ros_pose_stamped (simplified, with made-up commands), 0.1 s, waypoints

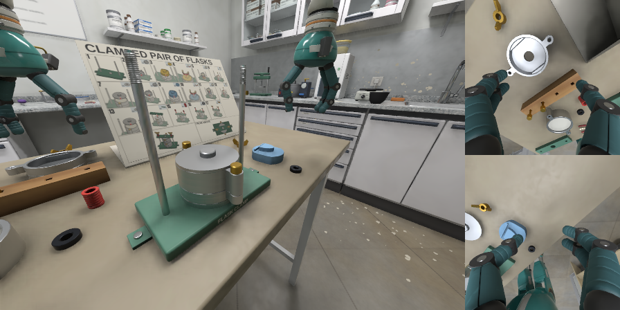R 435 -418 127, 1 0 -100, -51 -86 0, 62, tips 0 -40 145, 12 39 146, -12 40 147. L 617 105 101, -1 0 -100, -48 -88 1, 110, tips 0 64 146, 12 -63 147, -12 -63 147. Base. Head -32 24. Camera 184 -48 174, 78 -48 -41, -52 -85 0
right_pose: {position: {x: 0.4351, y: -0.4185, z: 0.1268}, orientation: {x: -0.964, y: 0.266, z: -0.003, w: 0.001}}
right_gripper: {position: 0.0624}
right_thumb: {thumb_x: 0.0000, thumb_y: -0.0400, thumb_z: 0.1453}
right_index: {index_x: 0.0115, index_y: 0.0394, index_z: 0.1463}
right_middle: {middle_x: -0.0115, middle_y: 0.0395, middle_z: 0.1468}
left_pose: {position: {x: 0.6169, y: 0.1048, z: 0.1013}, orientation: {x: 0.969, y: -0.247, z: -0.006, w: 0.003}}
left_gripper: {position: 0.1099}
left_thumb: {thumb_x: 0.0000, thumb_y: 0.0640, thumb_z: 0.1456}
left_index: {index_x: 0.0115, index_y: -0.0630, index_z: 0.1468}
left_middle: {middle_x: -0.0115, middle_y: -0.0630, middle_z: 0.1467}
base: {forward: 0.0000, left: 0.0000, turn_left: 0.000}
head: {pan: -0.552, tilt: 0.422}

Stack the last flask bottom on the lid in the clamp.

right_pose: {position: {x: 0.4353, y: -0.4178, z: 0.1269}, orientation: {x: -0.964, y: 0.266, z: -0.003, w: 0.002}}
right_gripper: {position: 0.0631}
right_thumb: {thumb_x: 0.0000, thumb_y: -0.0403, thumb_z: 0.1453}
right_index: {index_x: 0.0115, index_y: 0.0396, index_z: 0.1462}
right_middle: {middle_x: -0.0115, middle_y: 0.0399, middle_z: 0.1469}
left_pose: {position: {x: 0.6475, y: 0.1201, z: 0.0803}, orientation: {x: 0.944, y: -0.330, z: -0.001, w: -0.001}}
left_thumb: {thumb_x: 0.0000, thumb_y: 0.0644, thumb_z: 0.1460}
left_index: {index_x: 0.0115, index_y: -0.0634, index_z: 0.1467}
left_middle: {middle_x: -0.0115, middle_y: -0.0633, middle_z: 0.1467}
base: {forward: -0.0003, left: 0.0000, turn_left: 0.000}
